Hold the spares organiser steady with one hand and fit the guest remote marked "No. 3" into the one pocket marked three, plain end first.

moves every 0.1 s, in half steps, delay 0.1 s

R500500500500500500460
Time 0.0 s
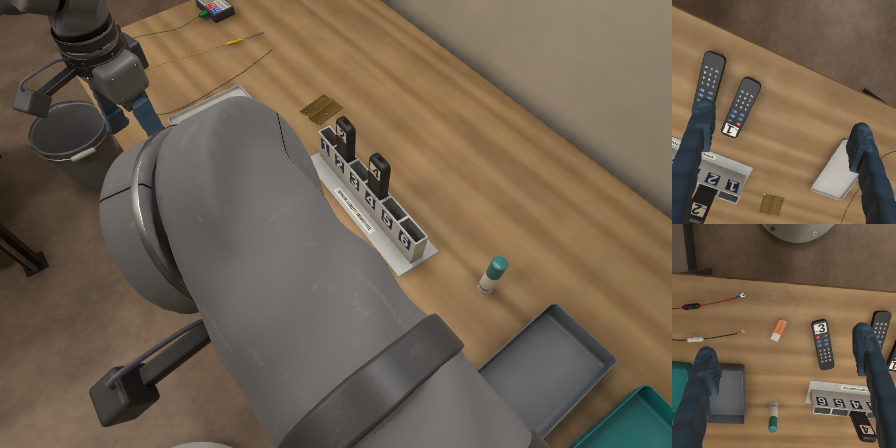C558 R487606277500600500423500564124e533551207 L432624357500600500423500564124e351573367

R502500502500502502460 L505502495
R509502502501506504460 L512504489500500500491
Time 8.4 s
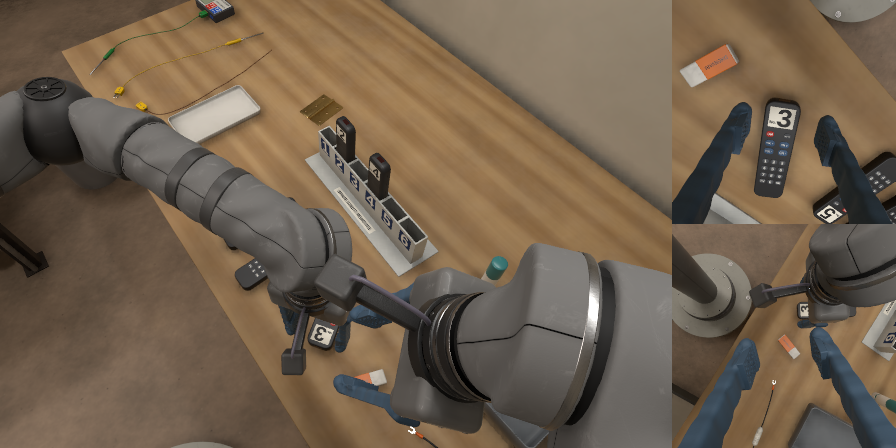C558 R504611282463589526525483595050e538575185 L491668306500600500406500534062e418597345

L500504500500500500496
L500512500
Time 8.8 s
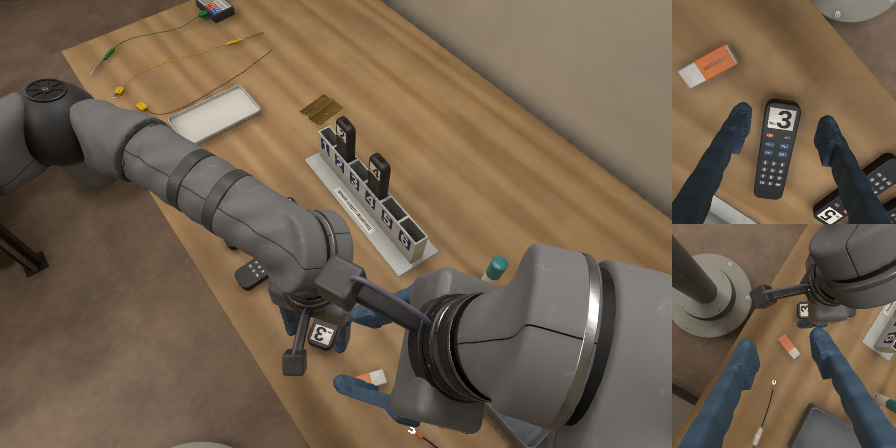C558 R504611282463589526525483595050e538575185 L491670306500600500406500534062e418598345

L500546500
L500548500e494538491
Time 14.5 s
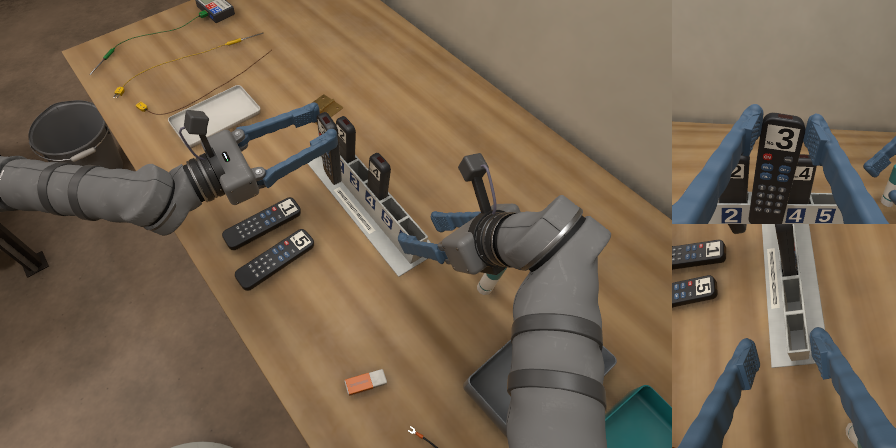C558 R532654342464577553583500556050e526602229 L495624370586495550551502414040e357632350

R507510505
hold
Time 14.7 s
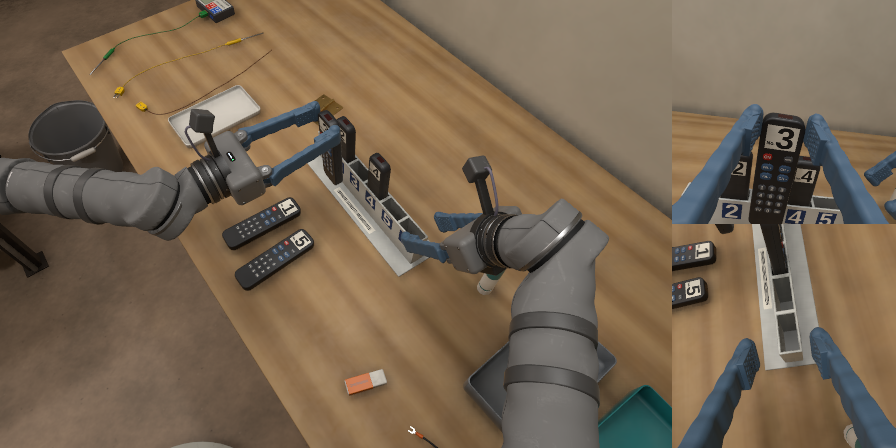C558 R533656342464577553583501555050e526602230 L495624371584497554554500416040e358632350

hold
hold
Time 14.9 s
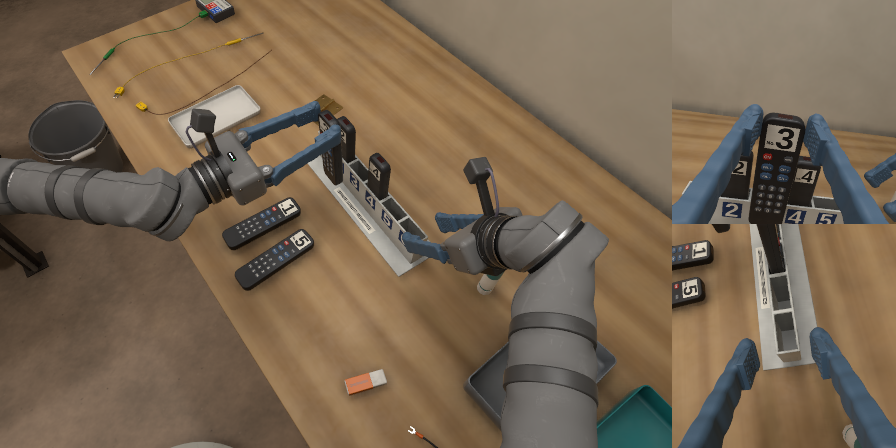C558 R533656343465577554584500555050e526602230 L495623371584497554554500416040e358632350

R498504502500500500491 L503500503
R497510507 L507502505500498498500
R494522512 L514504509
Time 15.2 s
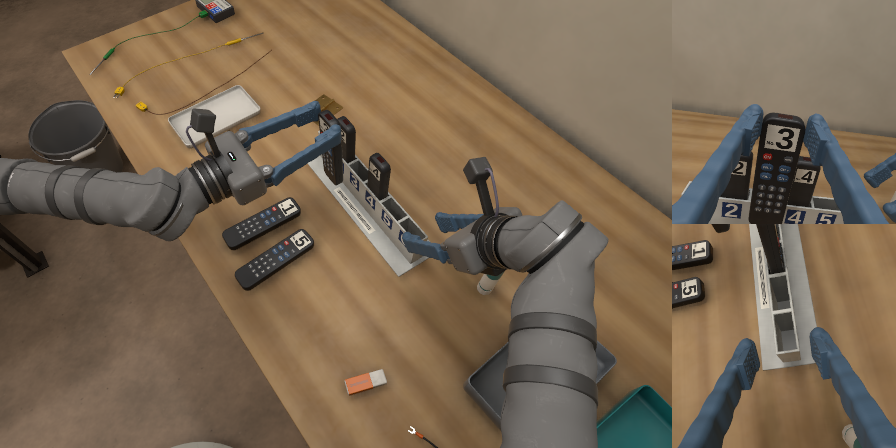C558 R533656343465577554584500555050e526602230 L495623371584497554554500416040e358632350

R491532516 L521508512
R490540519502502500500 L526508517
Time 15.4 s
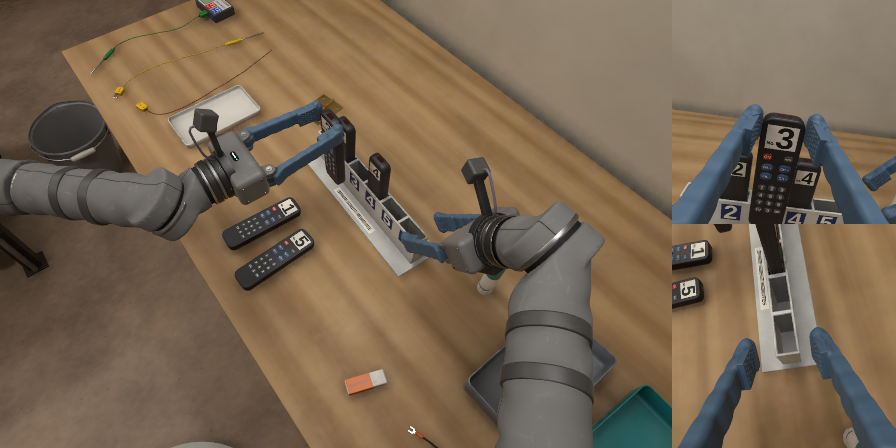C558 R532658344464577553583500555046e525604232 L497624372584496554554499416040e361633349

R488542519 L531508520
R488542519 L532508522
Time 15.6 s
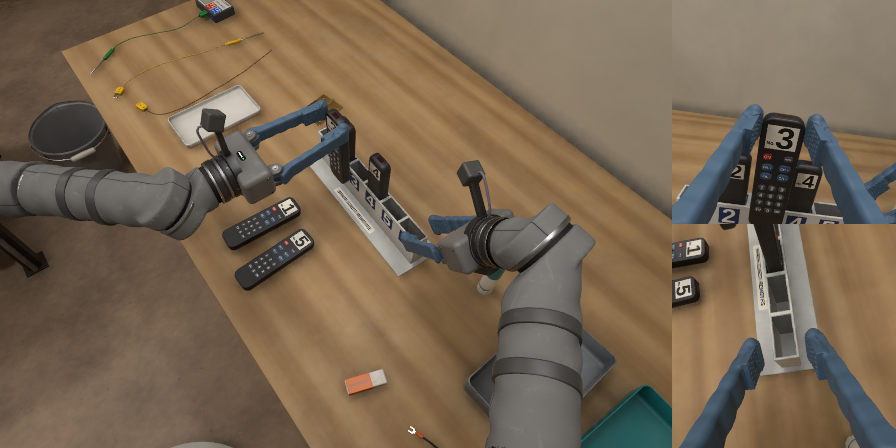C558 R531662346465576554584500555041e523606233 L499625373584496555555499416040e363634349

R488538519 L532508522
R489532517 L529508520
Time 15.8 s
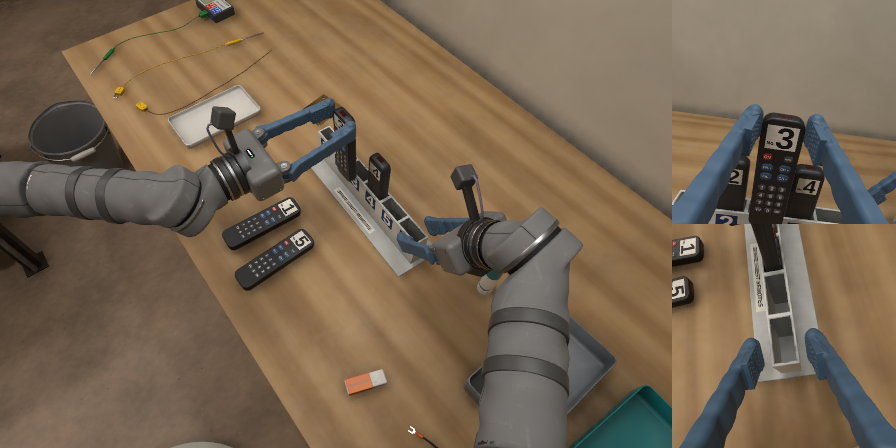C558 R530666347465576554584500554041e521607235 L502625375584496555555499416040e365634349

R494520512500500498460 L528506516
R497512505 L522504514
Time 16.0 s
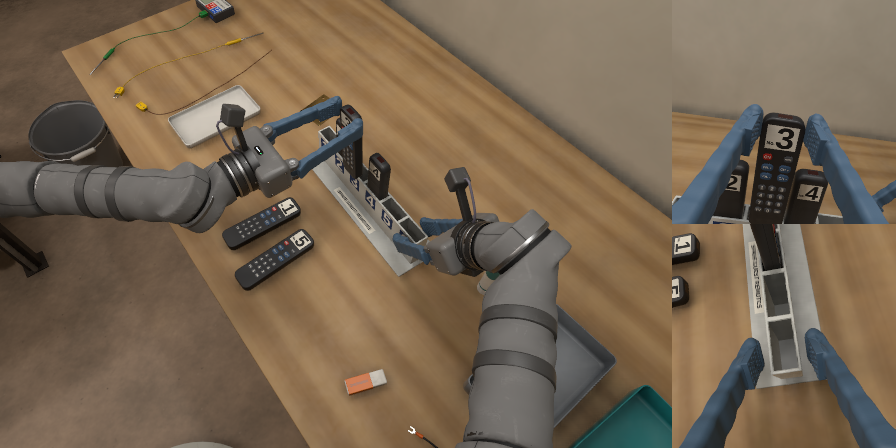C558 R530668348465576554584500554041e520608237 L505626377584496555555499416040e368634348

L514502509
R500502500 L508500506
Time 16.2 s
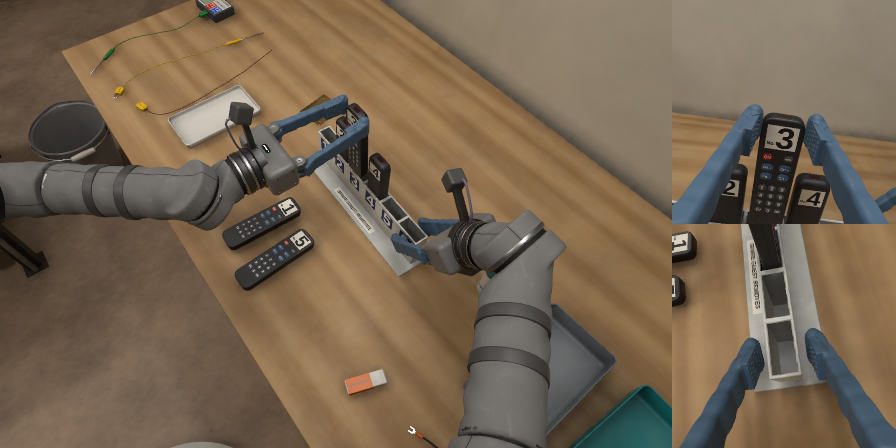C558 R529669349465577554584500555040e520608237 L507627378584496555555499416040e369634348

L503500503
hold
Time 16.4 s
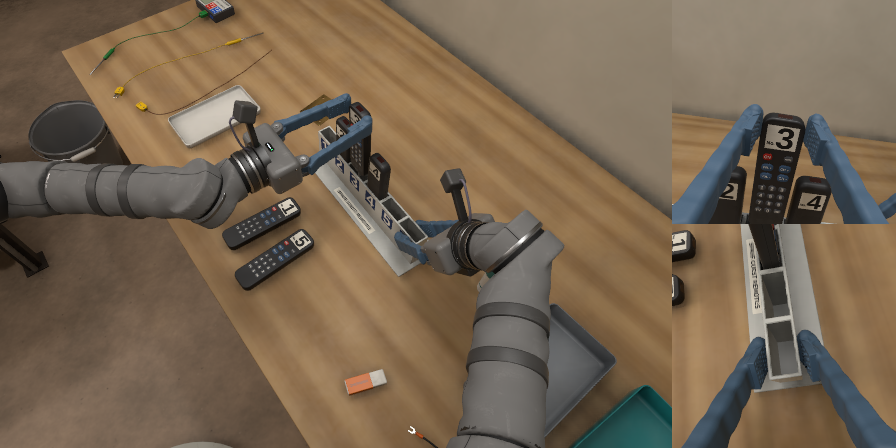C558 R529669349465577554584499555026e520608237 L507627378584496555555499416040e369634348

L500500500502500500500
hold
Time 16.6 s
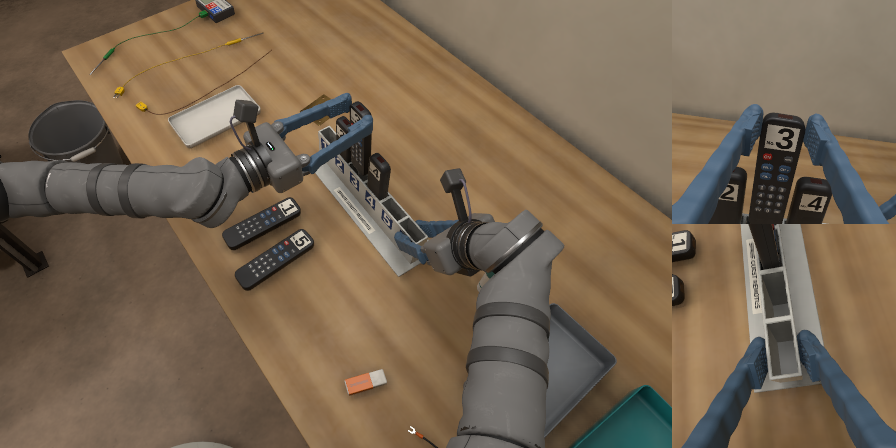C558 R529669349465577554584499555026e520608237 L507627379584496555555499416040e369634348

hold
hold
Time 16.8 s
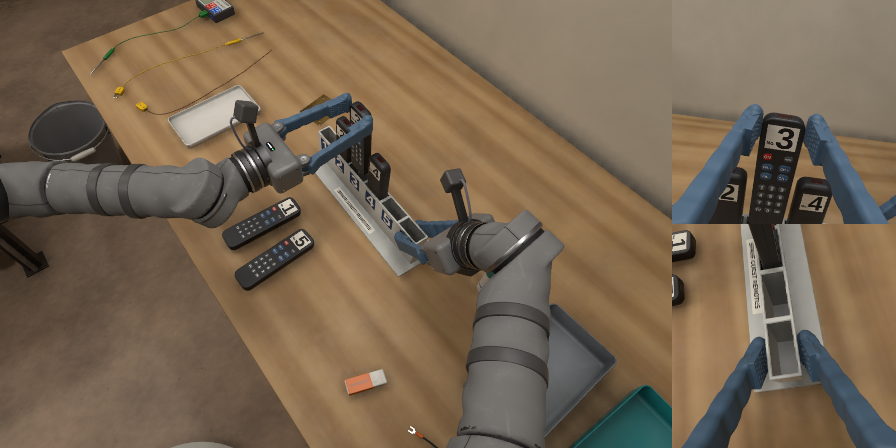C558 R529669349465577554584499555026e520608237 L507627379584496555555499416040e369634348

L500502498
L500506498
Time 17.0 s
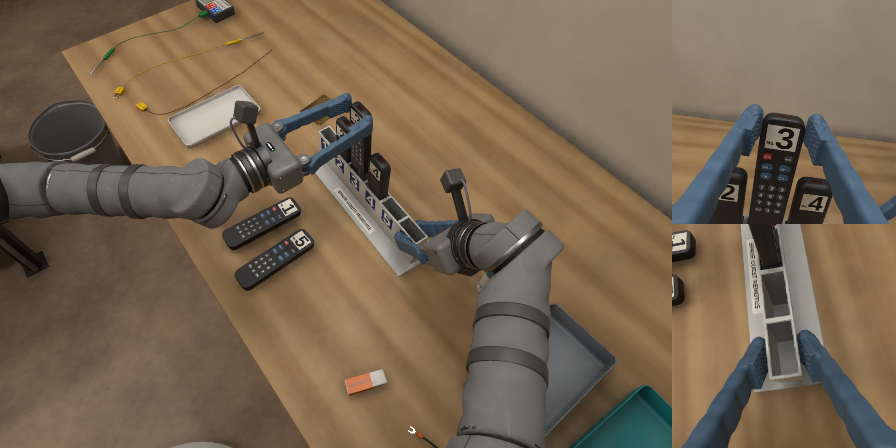C558 R529669349465577554584499555026e520608237 L507627379584496555555499416040e369634348

L500512498
L500516500498500502500
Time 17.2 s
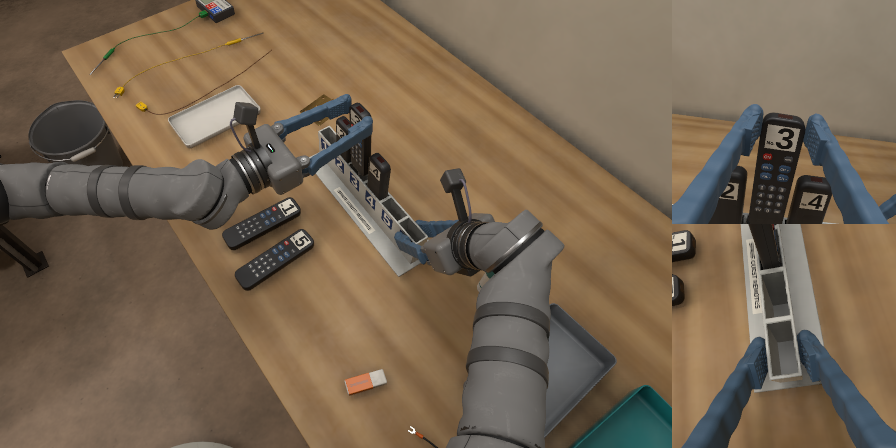C558 R529669349465577554584499555026e520608237 L507628378584496555555500416040e369635348

L500522500
L500526500
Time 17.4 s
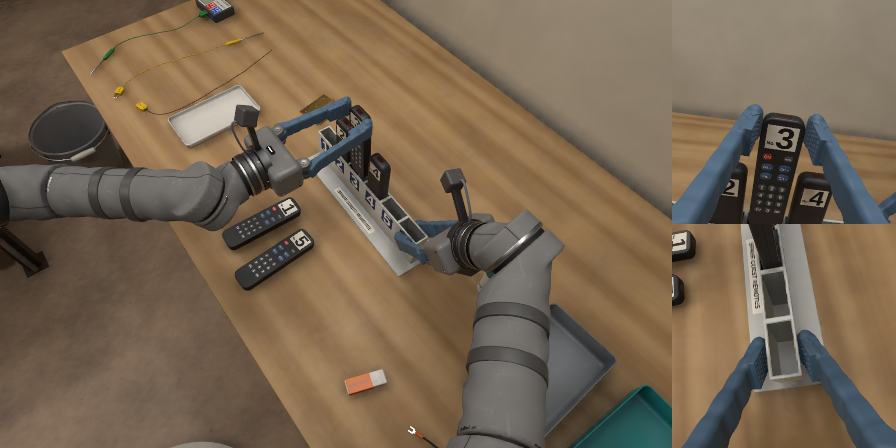C558 R529669349465577554584499555026e520608237 L507629378584497555555500416040e369635347

L500532500
L498538500e499516488
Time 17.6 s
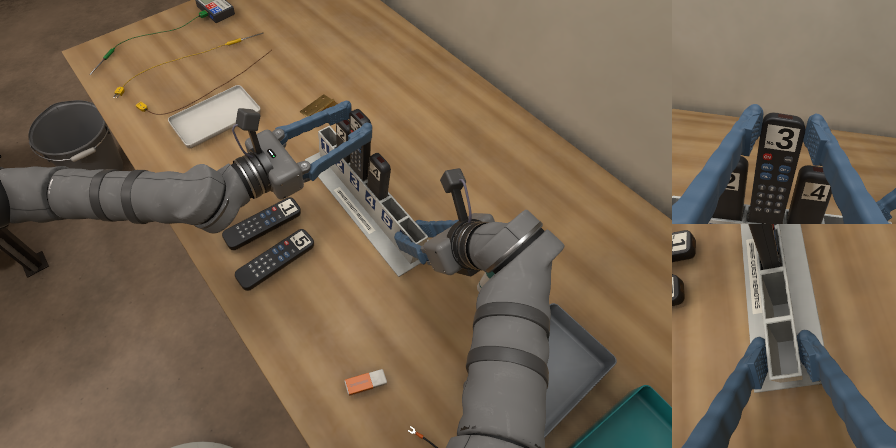C558 R529669349465577554584499555026e520608237 L507631378584497555555500416040e369636347

L500542500e501518485
L500544498e501518485
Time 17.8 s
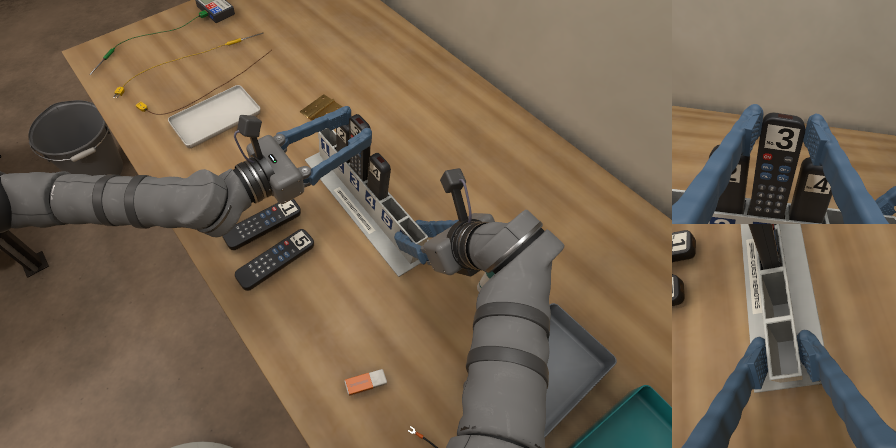C558 R529669349465577554584499555026e520608237 L507635378584496554555500416040e369638345

L500542500e501518485
L500536500e501514487
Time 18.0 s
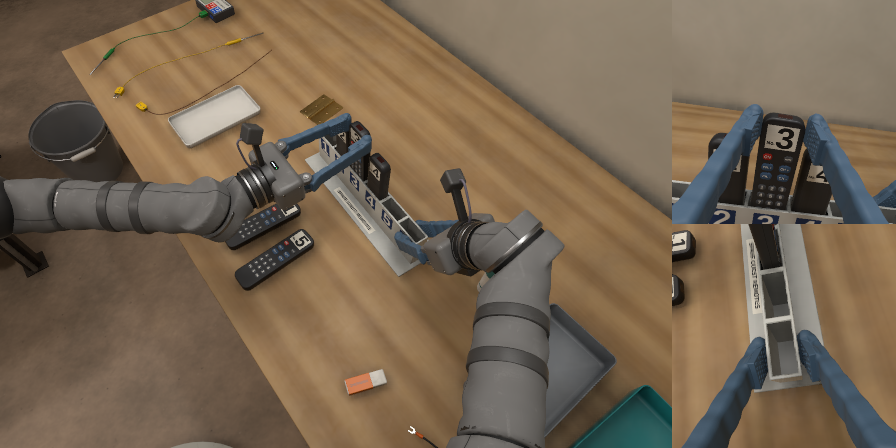C558 R529669349465577554584499555026e520608237 L507638378584496555555499416040e369639344

L500530500e502512489
L500526498e502510489
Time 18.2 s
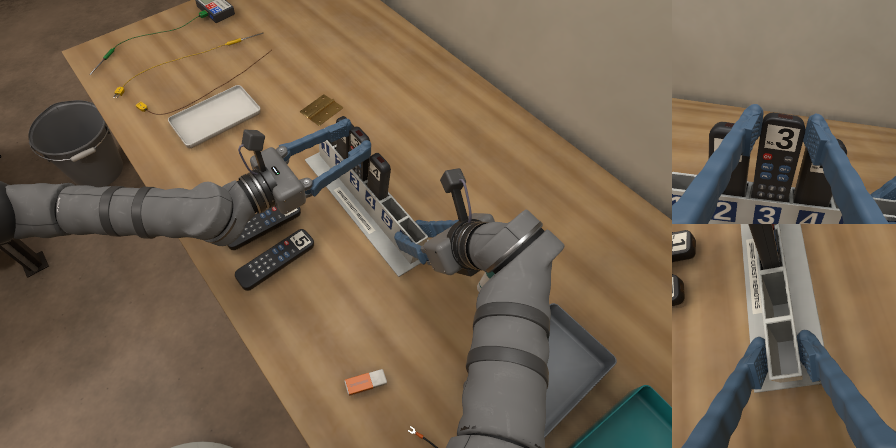C558 R529669349465577554584499555026e520608237 L507641379584497555555500416040e369640343

L500524500e502510491
L500520500e502508491
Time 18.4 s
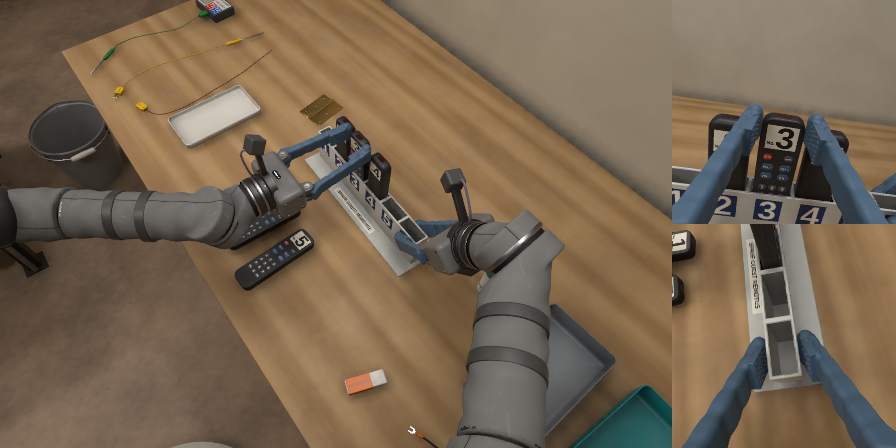C558 R529669349465577554584499555026e520608237 L507644378584497555555500416040e369642342

L500516500e501506494
L498512500500498500500e501504496
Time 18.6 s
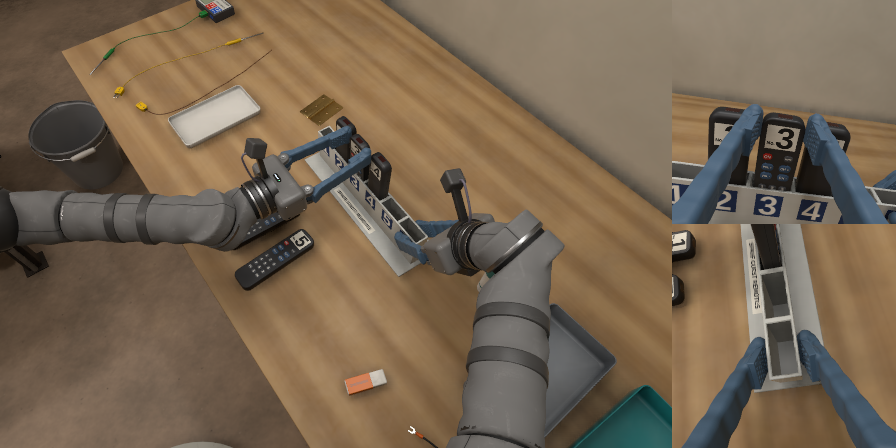C558 R529669349465577554584499555026e520608237 L508645378584497554554500416040e369642341

hold
hold
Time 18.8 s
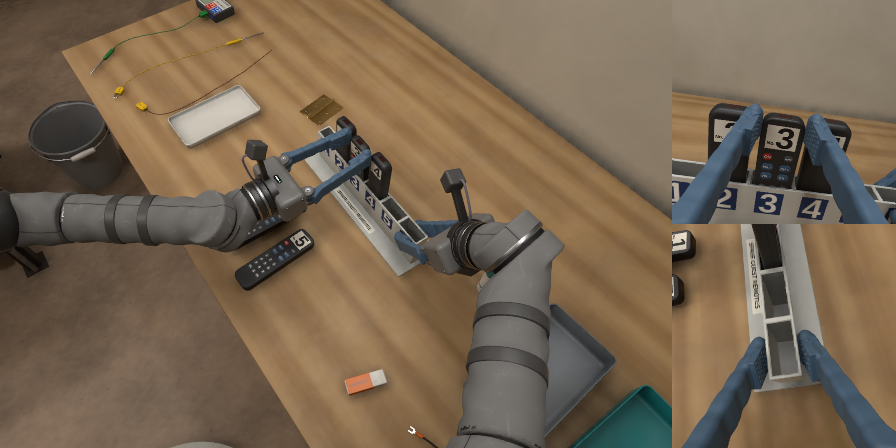C558 R529669349465577554584499555026e520608237 L508646378584497555555500416040e370642341

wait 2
L498502500500500500510
L500502500500500500505
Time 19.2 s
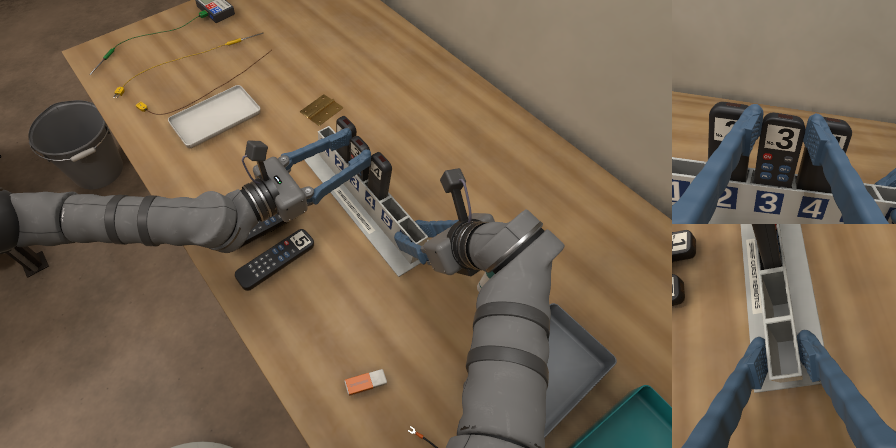C558 R529669349465577554584499555026e520608237 L507646378584497555555499416040e370642341

hold
hold
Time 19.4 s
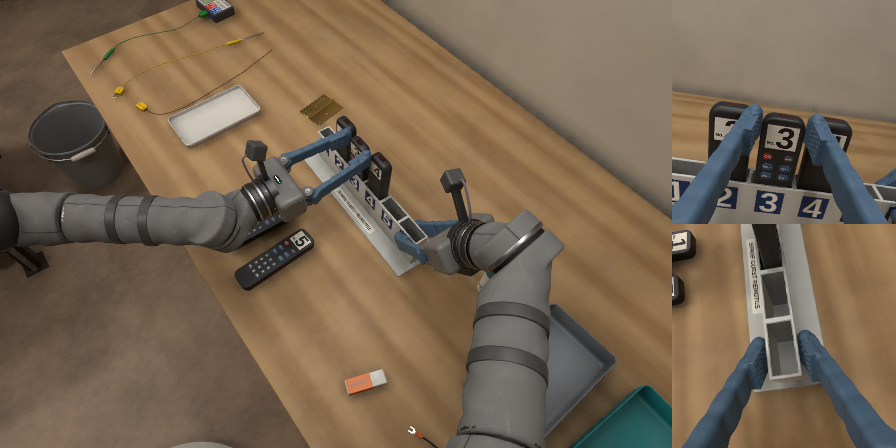C558 R529669349465577554584499555026e520608237 L507646379584497555555499416050e369643341

R500500500500500500517 L495500497
L488500492
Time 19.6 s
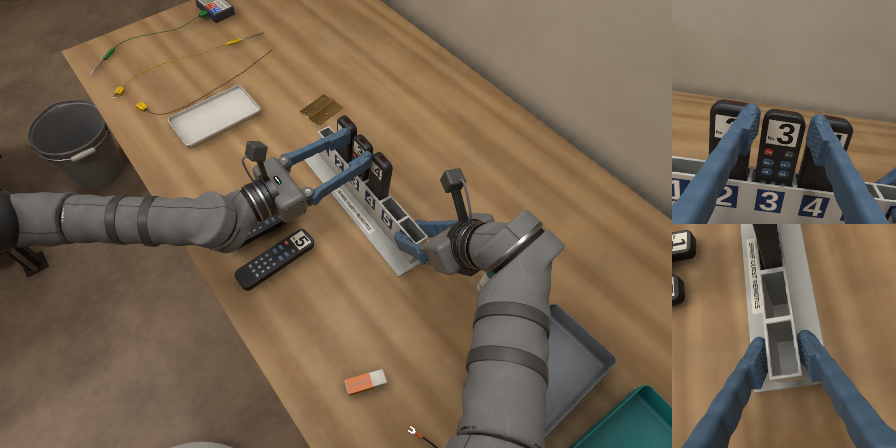C558 R529669349465577554584499555026e520608237 L507646379584497555555499416046e369643341

L474498483
L457494473
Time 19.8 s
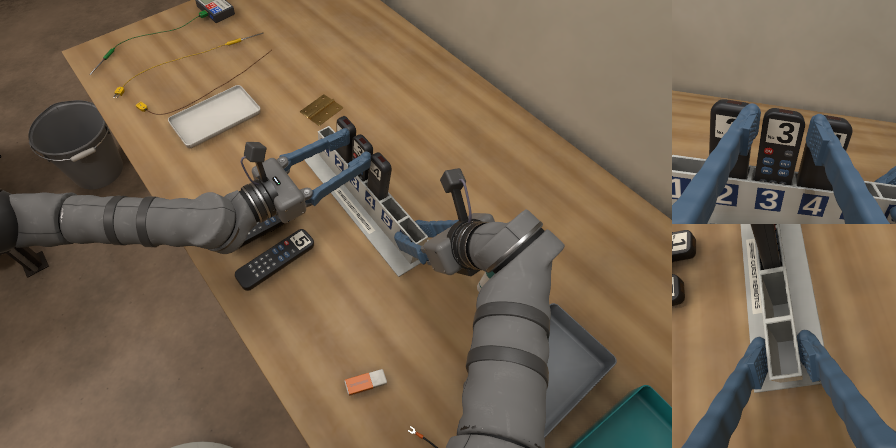C558 R529669349465577554584499555028e520608237 L507646378584497555555499416046e369643341

L439486458
L423476450
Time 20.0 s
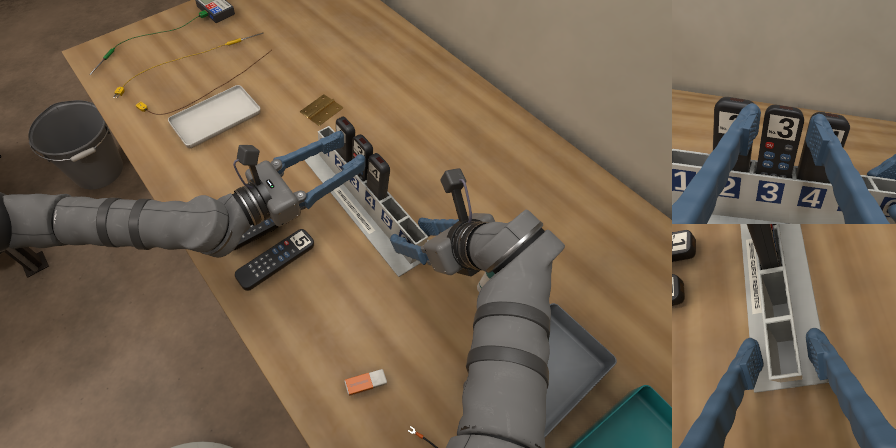C558 R529669349465577554584499555043e520608237 L504646376584497555555499416046e366643341

R502496498 L420466446
R505488493 L427458451
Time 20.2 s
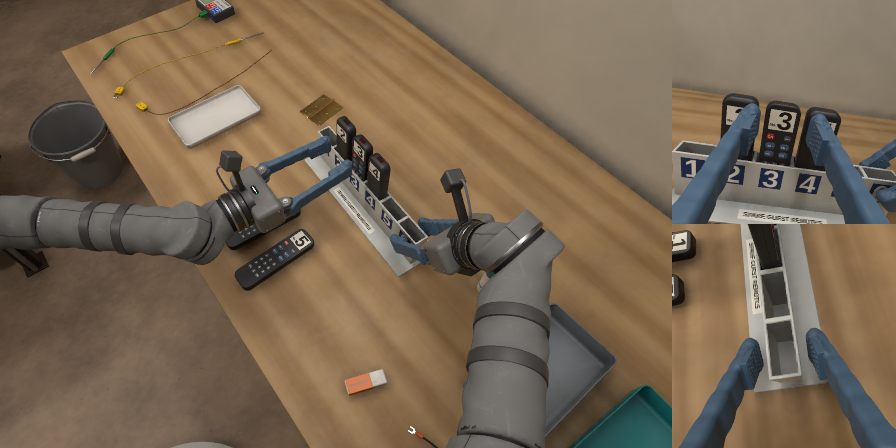C558 R529669349465577554584499555043e520608237 L495644371584497555555499416046e356643341

R511474483 L444458461
R516456472 L462464476
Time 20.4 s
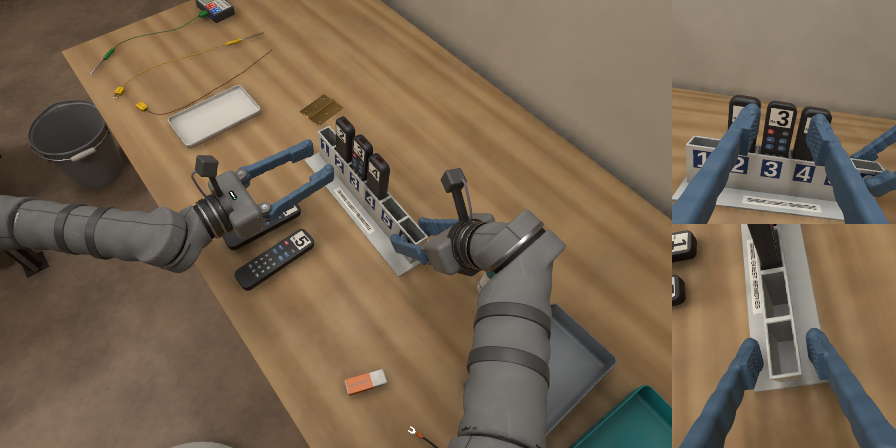C558 R530668348465577554584499555043e521607236 L489640367584497555555499416046e351642342

R520438461500500500503 L478476486
R523422448 L490486494
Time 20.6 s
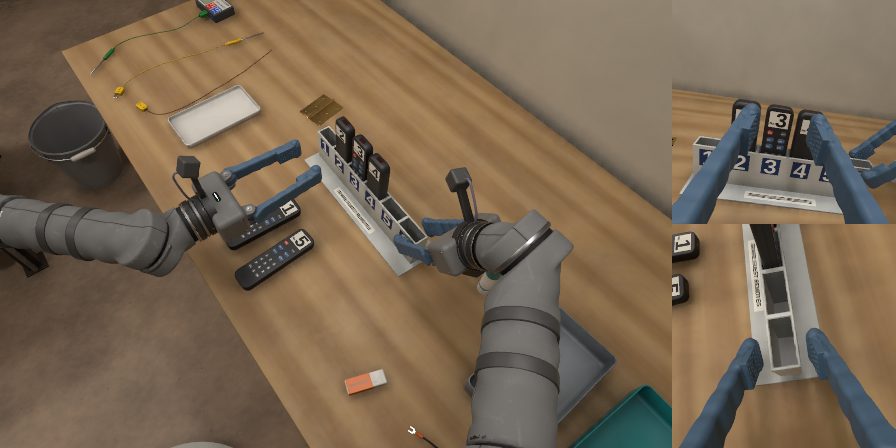C558 R531665347465577554584499555043e522607234 L487638365584497555555499416046e350641342

R522420442500500502505
R518422443
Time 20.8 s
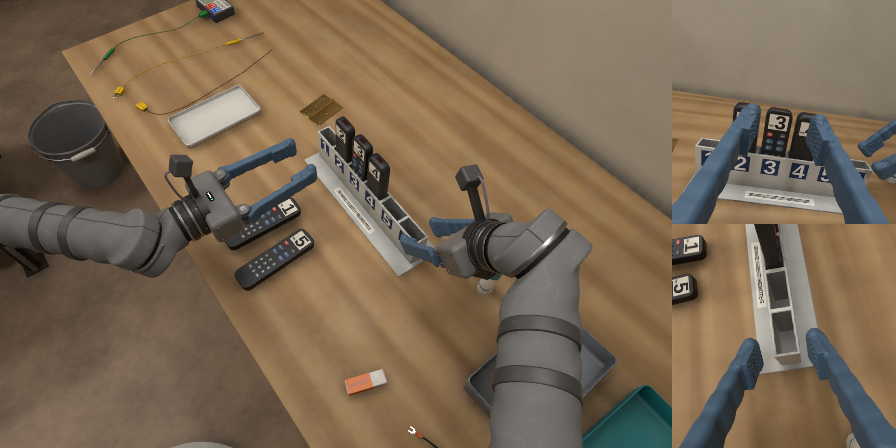C558 R533659343466577554584499554046e526604229 L485636364584497555555499416046e349641342

R512438452
R507456466
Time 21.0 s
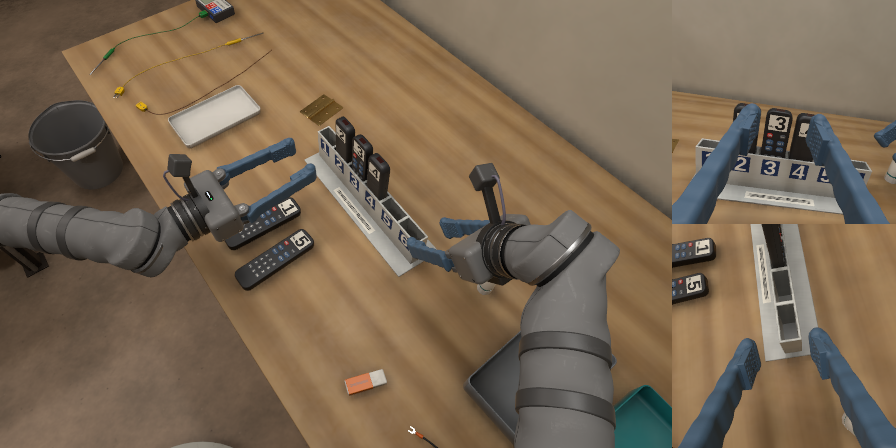C558 R535651336466576555584499554048e530600221 L485636364584497555555499416046e348640342

R503474479
R500486490
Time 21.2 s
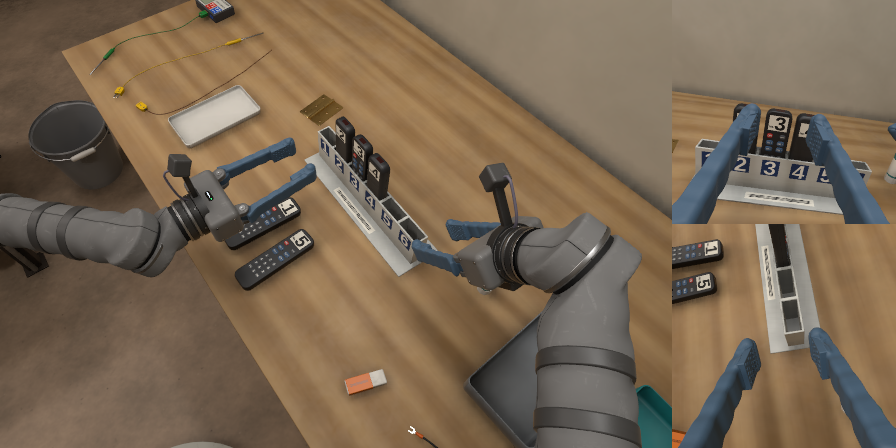C558 R535648334466576555584499554048e531599219 L485636364584497555555499416046e348641342

R499494496498500500503
hold
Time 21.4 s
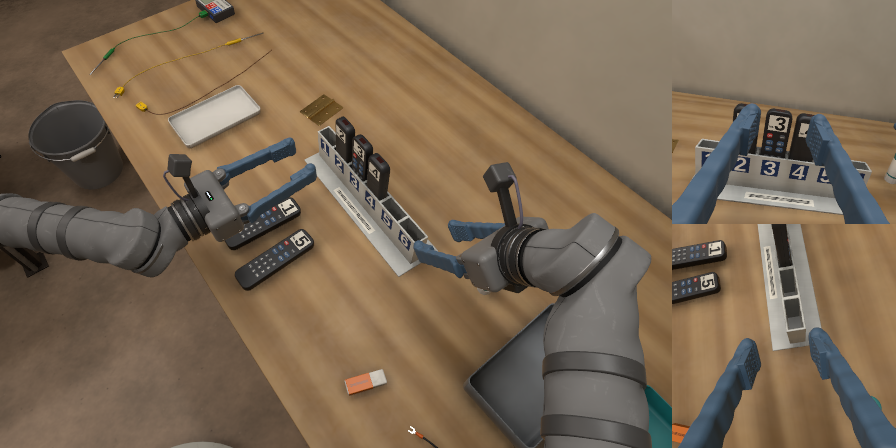C558 R535646333465576554584500554048e532599218 L485636364584497555555499416046e348641342

hold
R502502500
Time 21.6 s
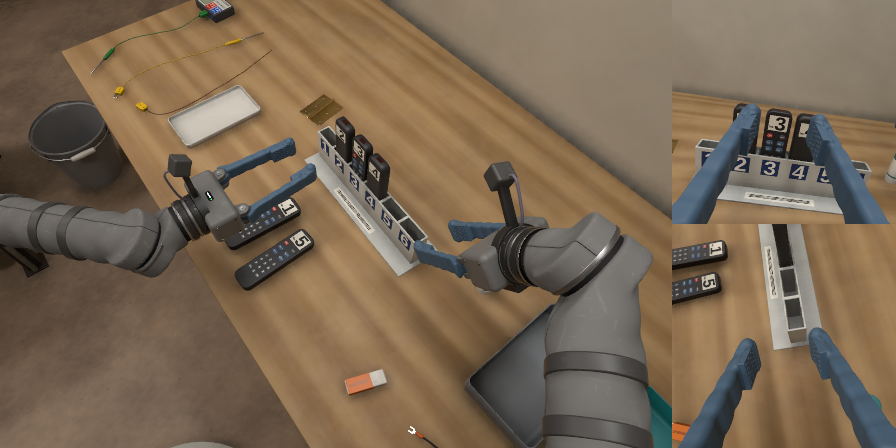C558 R535646333465577554584500554050e532598218 L485636364584497555555499416046e349641342

hold
hold
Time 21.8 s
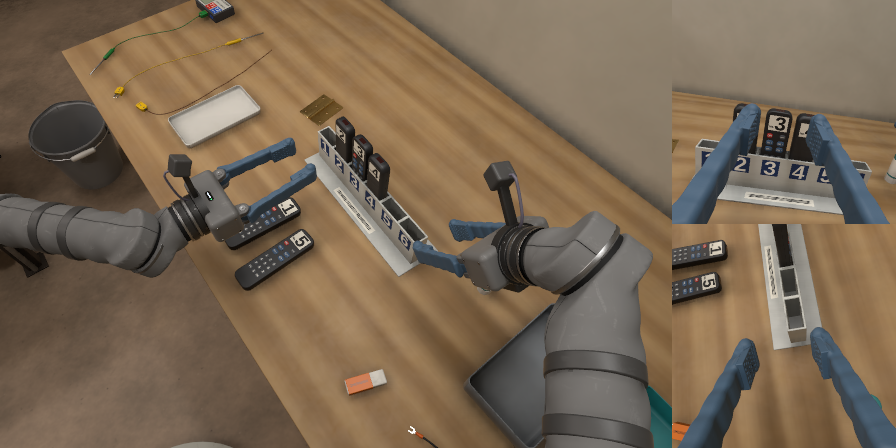C558 R535646333465577554584500554051e532598218 L485636364584497555555499416046e349641342

hold
hold
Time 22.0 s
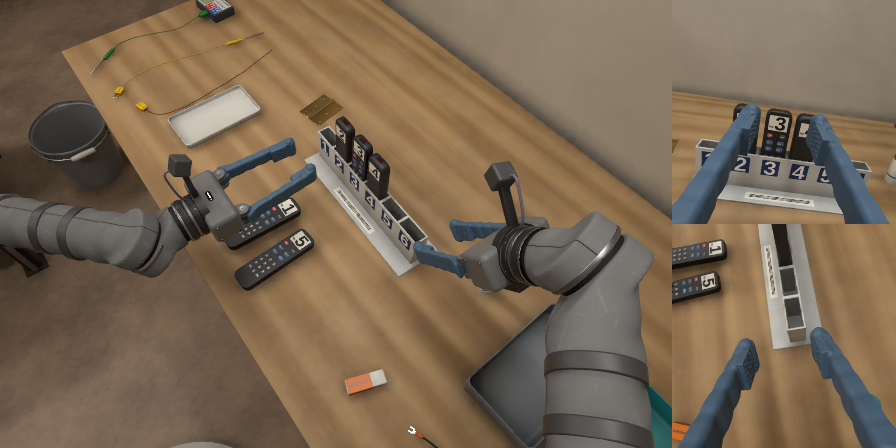C558 R535646333465577554584500554051e532598218 L485636364584497555555499416046e349641342

hold
hold
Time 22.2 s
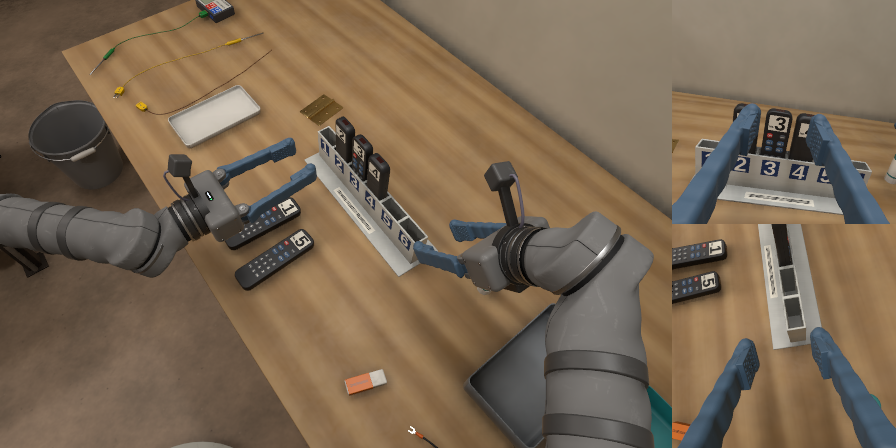C558 R535646333465577554584500554051e532598218 L485636364584497555555499416046e349641342

hold
hold
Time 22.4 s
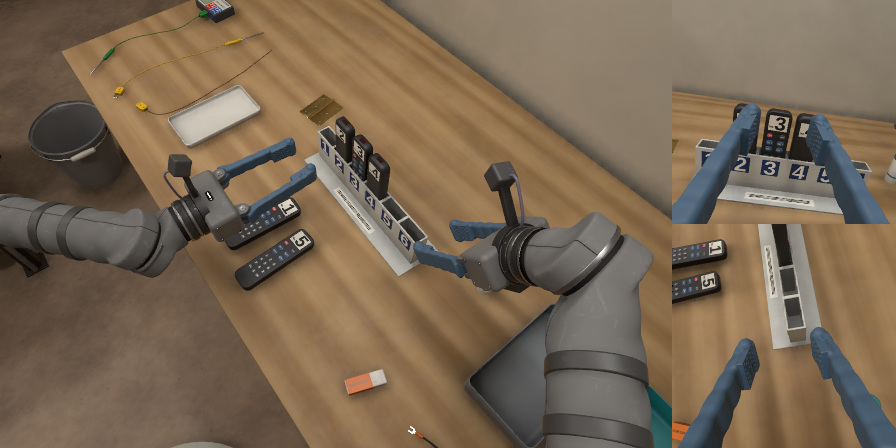C558 R535646333465577554584500554051e532598218 L485636364584497555555499416046e349641342

done
